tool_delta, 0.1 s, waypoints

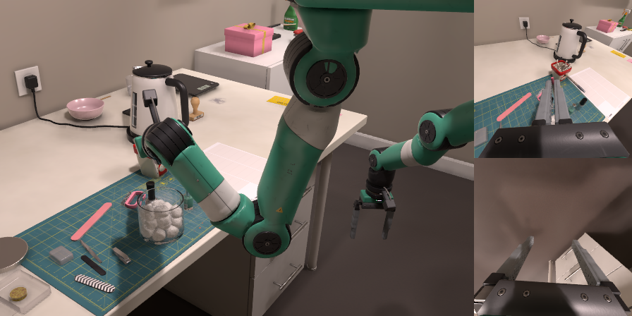R 405 803 1078, 0 100 0, -100 0 -1, 80. L -171 436 887, -30 42 85, 89 -19 41, 4. Base. Camera 1384, 2 47 88, 100 -3 0

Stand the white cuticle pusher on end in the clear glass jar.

R500500500 L477505492497496524496 B500500500
